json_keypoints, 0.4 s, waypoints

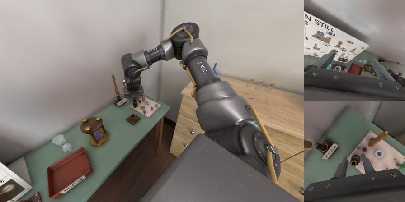R 592 -328 67, 37 -18 -91, -46 -89 -1, 41. L 488 347 328, 59 -23 -78, 22 -88 43, 110. Base. Head -42 39. Camera 114 -57 490, 58 -52 -63, -67 -74 0
{"right": {"points": [547.7, -306.6, 176.2, 605.6, -301.1, 66.8, 577.5, -355.7, 66.4]}, "left": {"points": [417.4, 374.9, 421.4, 501.9, 289.8, 356.1, 473.9, 404.0, 300.6]}, "base": [0.0, 0.0, 0.000], "head": [-0.733, 0.686]}

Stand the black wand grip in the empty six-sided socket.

{"right": {"points": [547.8, -306.7, 176.2, 599.3, -313.7, 66.7, 584.1, -343.3, 66.6]}, "head": [-0.731, 0.685]}
